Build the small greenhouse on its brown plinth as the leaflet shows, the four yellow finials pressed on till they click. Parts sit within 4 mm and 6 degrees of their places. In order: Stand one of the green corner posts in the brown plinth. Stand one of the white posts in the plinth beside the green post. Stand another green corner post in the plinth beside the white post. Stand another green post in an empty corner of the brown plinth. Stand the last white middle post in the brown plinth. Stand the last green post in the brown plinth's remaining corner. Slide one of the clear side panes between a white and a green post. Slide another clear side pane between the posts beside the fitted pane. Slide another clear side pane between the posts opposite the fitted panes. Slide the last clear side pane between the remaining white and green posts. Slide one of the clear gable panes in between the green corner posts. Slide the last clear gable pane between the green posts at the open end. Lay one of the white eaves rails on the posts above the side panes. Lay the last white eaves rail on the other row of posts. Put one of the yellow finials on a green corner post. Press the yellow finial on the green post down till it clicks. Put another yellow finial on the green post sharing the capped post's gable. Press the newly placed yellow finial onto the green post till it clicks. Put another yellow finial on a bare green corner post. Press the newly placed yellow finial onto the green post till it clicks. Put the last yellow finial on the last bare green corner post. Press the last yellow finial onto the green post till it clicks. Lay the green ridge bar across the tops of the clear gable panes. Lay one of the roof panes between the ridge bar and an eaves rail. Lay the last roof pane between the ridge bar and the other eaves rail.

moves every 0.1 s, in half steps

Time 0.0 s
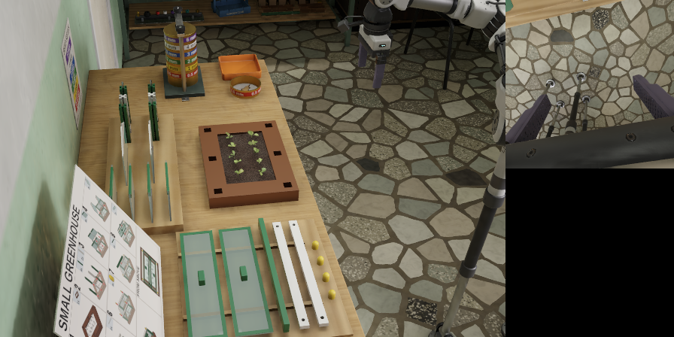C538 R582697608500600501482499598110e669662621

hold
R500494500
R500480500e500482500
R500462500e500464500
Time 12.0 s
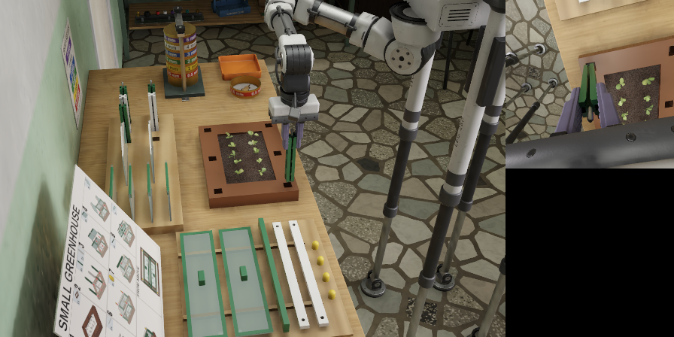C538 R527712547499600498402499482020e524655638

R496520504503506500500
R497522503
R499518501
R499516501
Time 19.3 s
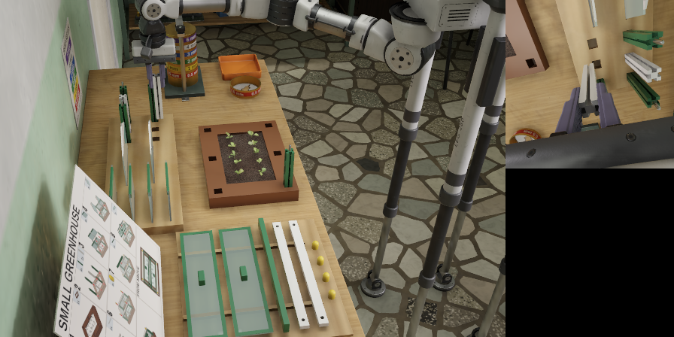C538 R439707612498600501401498483020e524661639

R603486462
R609496462
R609500459
R609500459e542500551
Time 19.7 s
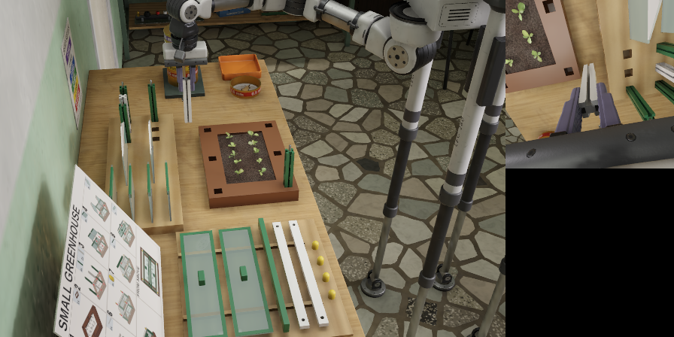C538 R461706604497600501402498482020e534660655

R609500459e541494544
R609500459e538494538
R608500458e533498532
R606500459e530494527
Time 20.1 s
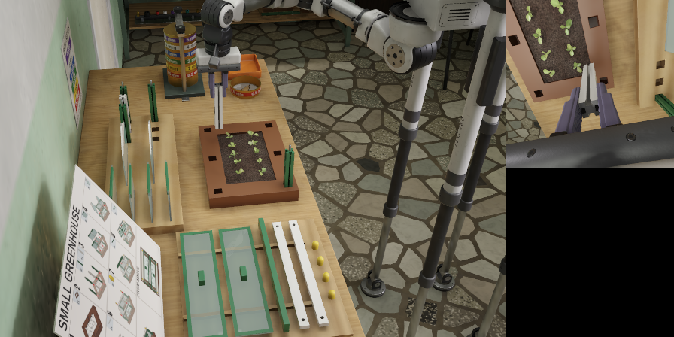C538 R483706596498600501402498482020e542659663

R608500458e527496524
R609500459e526498522
R608498458e519494515
R606500459e515492511
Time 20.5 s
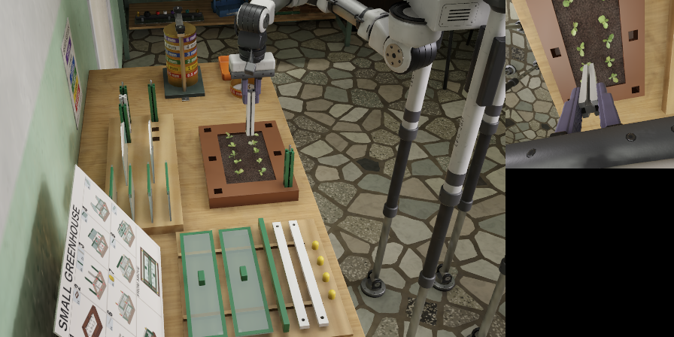C538 R504706588498600501402498482020e547657667

R602506460e510494507
R593514466e506496503
R562526476
R529536487
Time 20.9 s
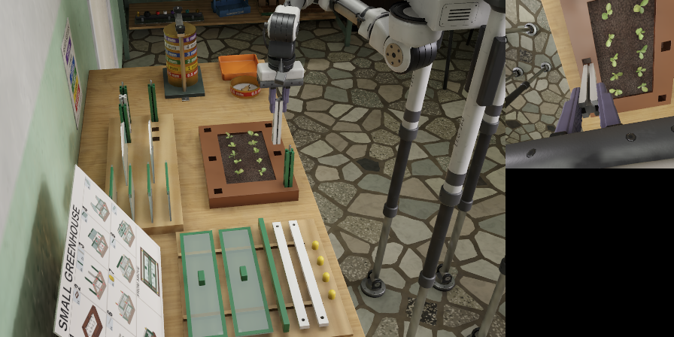C538 R520710582498600501402498482020e549656668

R506528495
R499512499499500499500
hold
hold
R500500500
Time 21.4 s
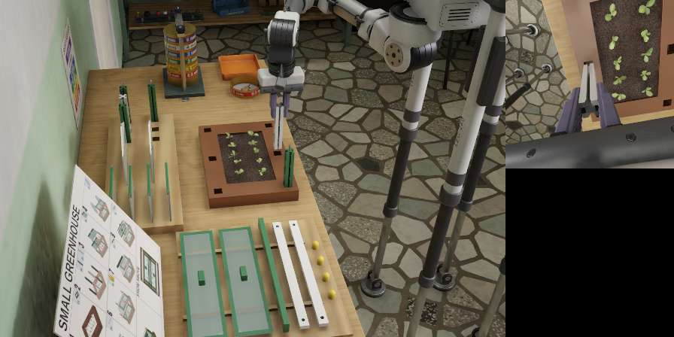C538 R520712582499600500402499482020e548659668

R500506500500502500500
R503516500500504500500
R503522500501506501500
R501522501
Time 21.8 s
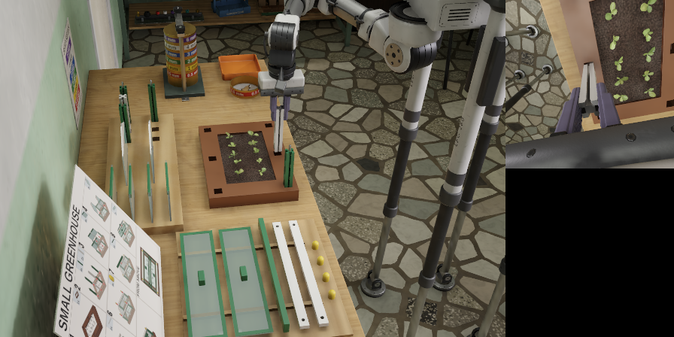C538 R521715582498600500401498485020e548660668

R500518500
R500516500
R501518499
R500526500500500497500
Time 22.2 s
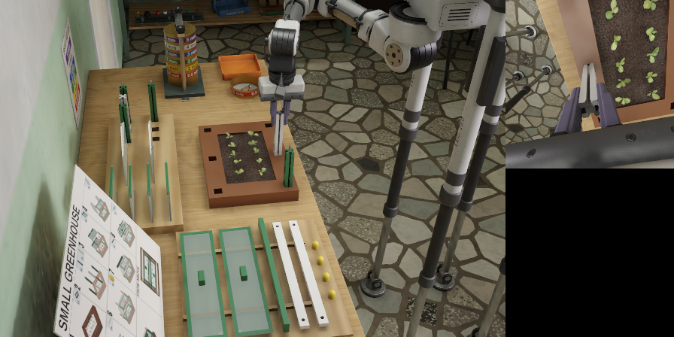C538 R521719582498600501401498485020e548662668

R500530500e497512500
R501530501e499508499
R503522500
hold
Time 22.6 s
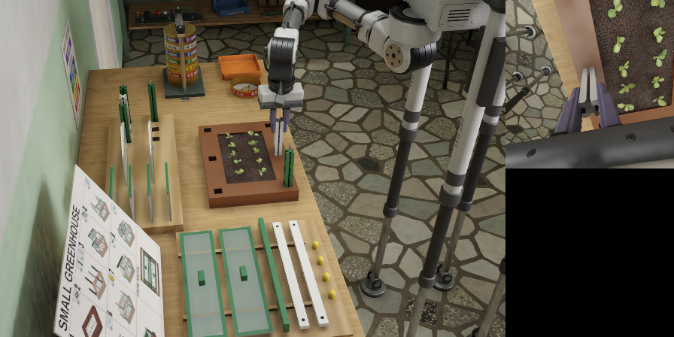C538 R521724582499600501401499485020e547664669

hold
R501504501499500499514
hold
hold
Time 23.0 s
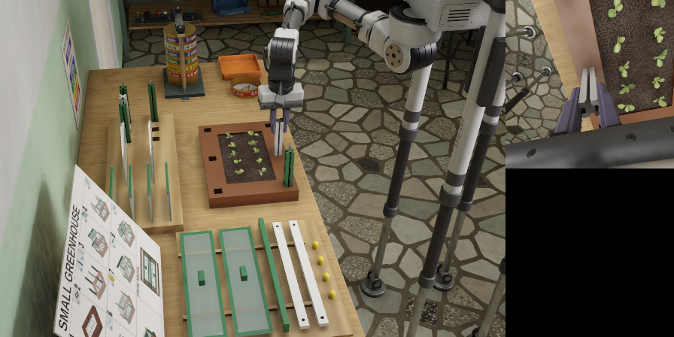C538 R521724582499600500401499485020e548664669

R501504499
hold
hold
R500494500
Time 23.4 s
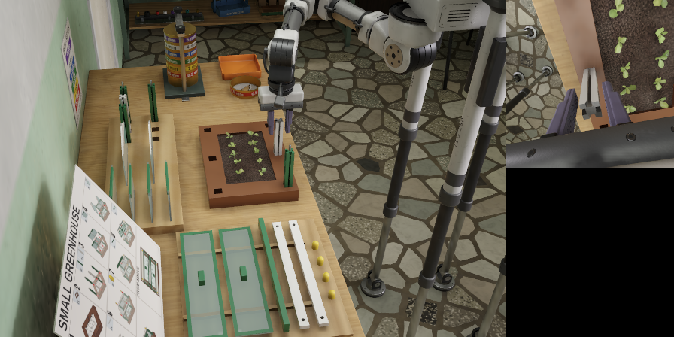C538 R521725582499600500401499485034e547664669

R500476500
R496452501
R487430507
R471422516500500500504
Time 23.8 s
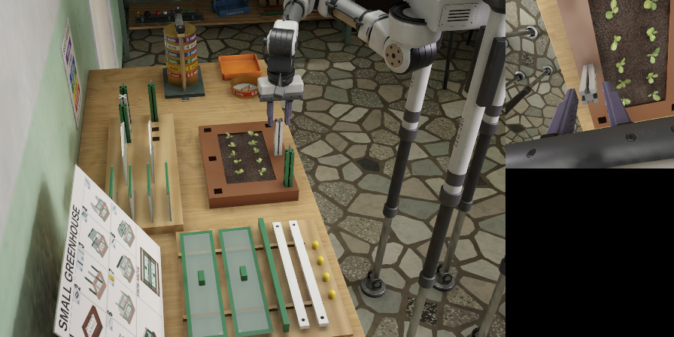C538 R520719582499600500401499485034e548661669

R441446530e508478503
R413476542e503490500
R399498550501500501500e497506500
R396502552e492508494
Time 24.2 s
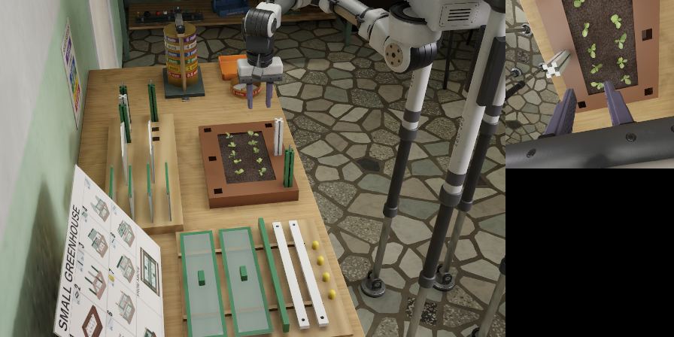C538 R505709590499600500401499485038e549659669

R396502552e488510492
R396502552e484506488
R397502551e481504485
R395504551e477504481
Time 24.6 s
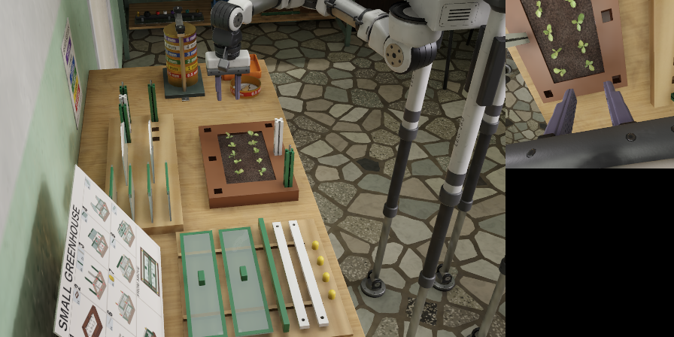C538 R484709600499600500401499485038e546660667

R395502551e471504475
R396502552e467506470
R396502552e465506465
R396502550e457506456
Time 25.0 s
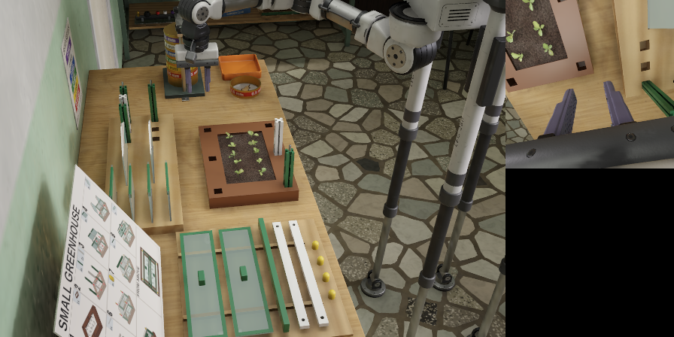C538 R463709611499600500401499485038e539661660

R395502551e455504449
R395502551e452504439
R399502550e446504427
R403502546e445502414
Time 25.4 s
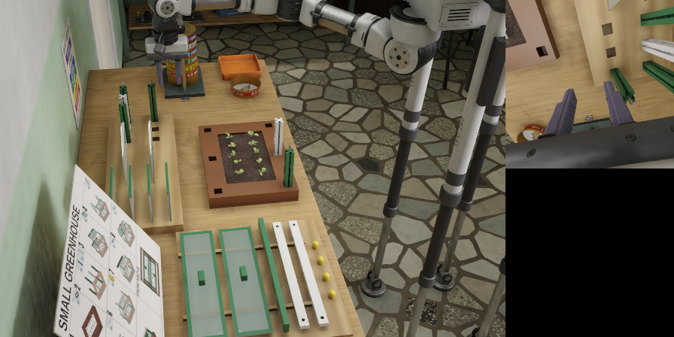C538 R443709621500600500401499485038e529662648

R422502536e452498416
R444500527
R470500514
hold
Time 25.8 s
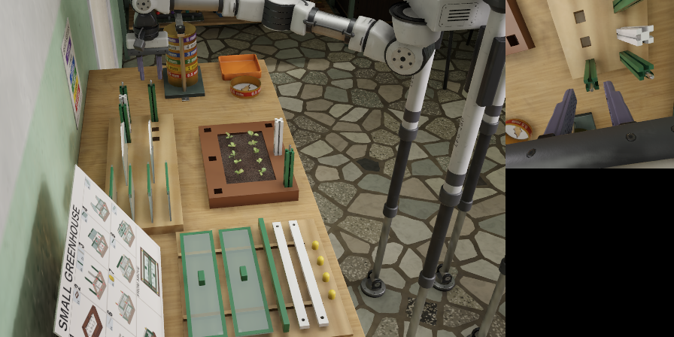C538 R431709627499600500401499485038e521662633

hold
hold
R499518499
R499536499
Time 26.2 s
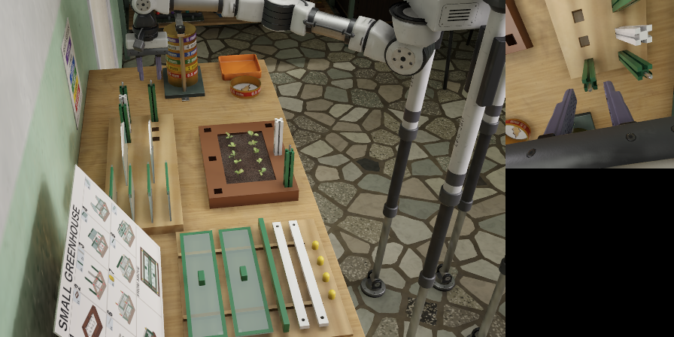C538 R431710627499600500401499485038e521662633

R499552501
R499554501
R500550500
R500540500
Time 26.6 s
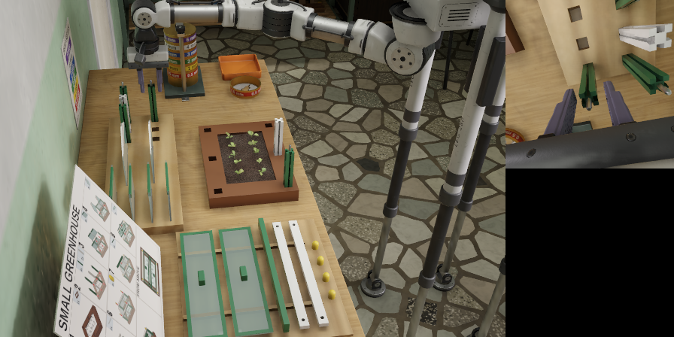C538 R430721627499600500401499485038e521668635

R500524500
R500510500
hold
R500500500500500500462
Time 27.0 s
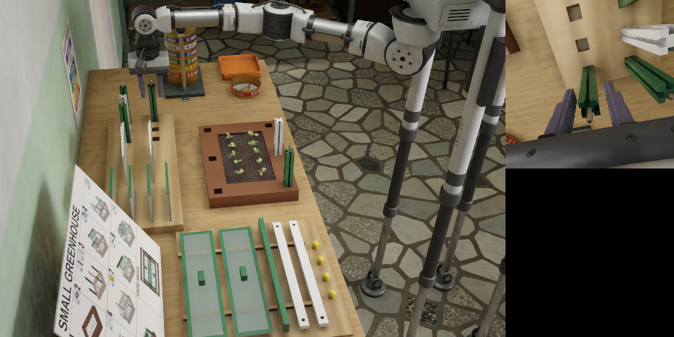C538 R430724627499600500401499485038e521670635

hold
hold
hold
hold
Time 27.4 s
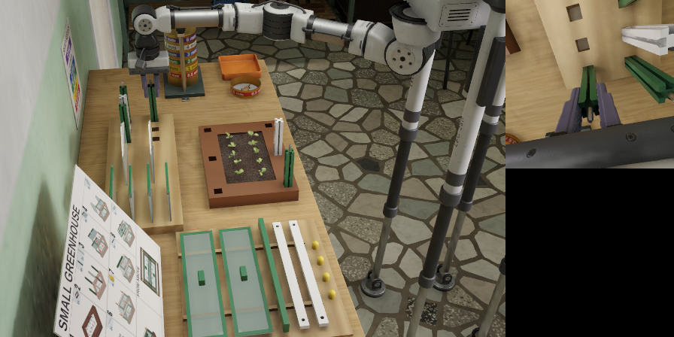C538 R430724627499600501401499485020e521670635

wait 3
R500476500
R501452499
R510424499e508456509
R521414497499498501500
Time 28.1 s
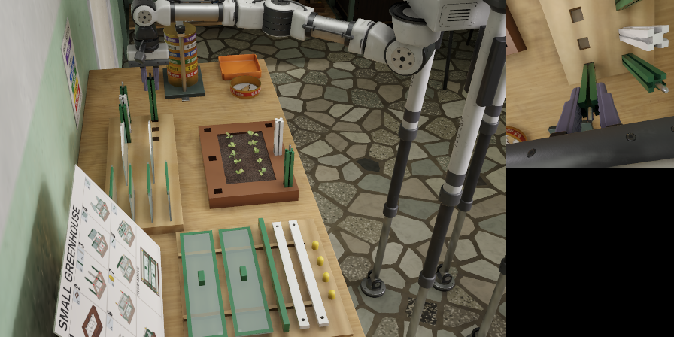C538 R431716626499600500401499485020e521665635

R548434496500496500500
R577468492500494500500
R599494490e569494605
R611504488e572494596
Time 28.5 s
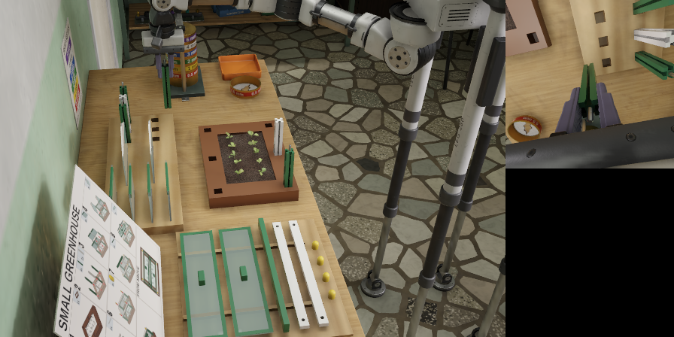C538 R444707625497600501402498482020e531660651

R614508485
R614510485
R612510486e570506564
R614510488e567504555
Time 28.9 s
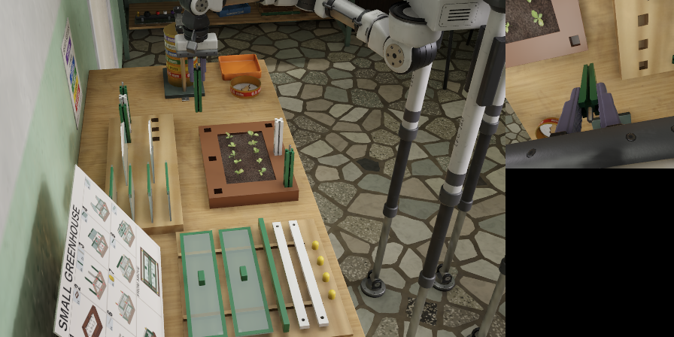C538 R467709623497600501402498482020e546661667

R612508486e567504549
R614508485e569502545
R614508485e566504540
R614508488e569504537
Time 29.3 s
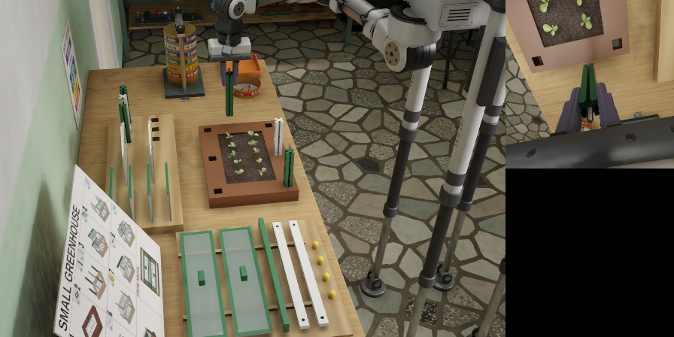C538 R487710620497600501402498482020e560661677

R610508486e569504534
R605508487
R587506488
R565506491
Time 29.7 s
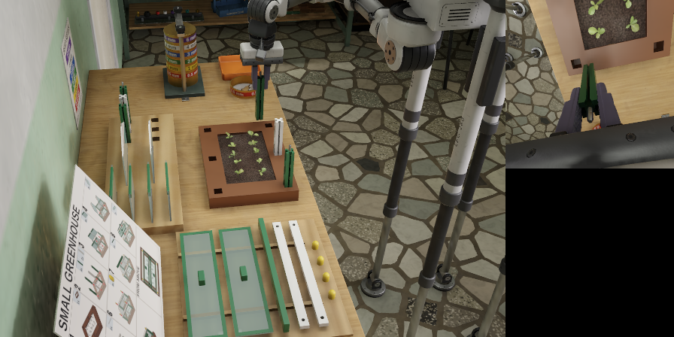C538 R510712618498600501402498482020e574662683

R538504494
R517502498
hold
hold
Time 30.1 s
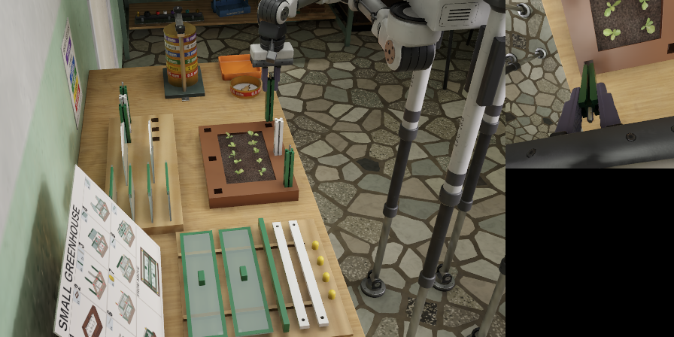C538 R515712617498600501402498482020e577663684

R499510499500502500500
R499520499501506499500
R501524499
R500518500e500500500
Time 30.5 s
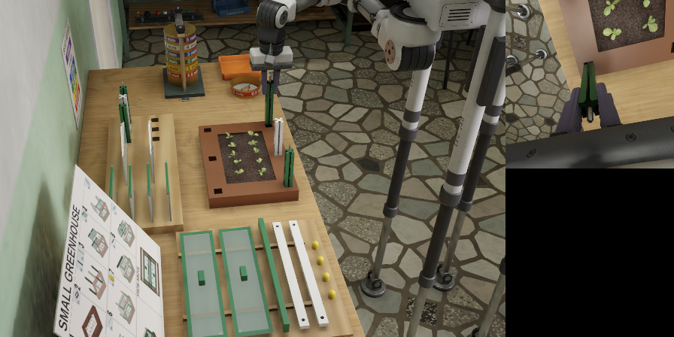C538 R515716617499600501401499485020e576664684

R500516500
R500516500
R501522499
R501528501500500497500
